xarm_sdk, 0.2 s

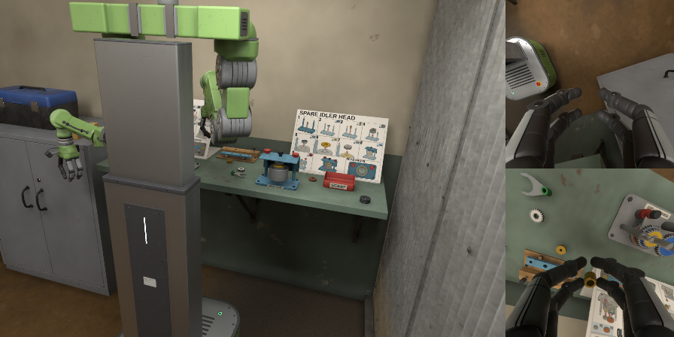R 477 52 153, 13 5 -99, -37 93 -1, 4, tips 19 -11 145, 18 9 144, -18 17 146, -18 -16 146. L 146 572 -12, 0 0 -100, 34 94 0, 24, tips 19 20 146, 18 -20 147, -18 -20 147, -18 19 147. Base. Camera -989 -559 626, 89 25 -37, 28 -96 4
right.set_servo_cartesian([477.2, 52.4, 152.8, -179.7, 8.2, -158.2])
right.set_gripper_position(28)
right.move_thumb(18.5, -11.2, 144.8)
right.move_index(18.4, 8.9, 144.1)
right.move_middle(-18.4, 16.8, 146.2)
right.move_ring(-18.4, -15.9, 146.3)
left.set_servo_cartesian([145.8, 571.7, -11.8, 180.0, 0.1, 159.9])
left.set_gripper_position(159)
left.move_thumb(18.7, 19.8, 146.4)
left.move_index(18.4, -19.8, 146.6)
left.move_middle(-18.4, -19.6, 146.6)
left.move_ring(-18.4, 19.3, 146.8)
base.move(0.0, 0.0, 0.0)

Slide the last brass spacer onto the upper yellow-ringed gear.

right.set_servo_cartesian([444.4, 90.3, 165.1, -179.8, 7.7, -156.2])
right.set_gripper_position(0)
right.move_thumb(18.5, -7.2, 142.8)
right.move_index(18.4, 3.9, 141.1)
right.move_middle(-18.4, 4.9, 141.2)
right.move_ring(-18.4, -3.9, 141.3)
left.set_servo_cartesian([145.9, 571.6, -11.7, 179.9, 0.1, 159.9])
left.set_gripper_position(157)
left.move_thumb(17.9, 20.0, 146.6)
left.move_index(18.4, -19.9, 146.4)
left.move_middle(-18.4, -19.7, 146.9)
left.move_ring(-18.4, 19.7, 147.1)
base.move(0.1, 0.2, 0.0)
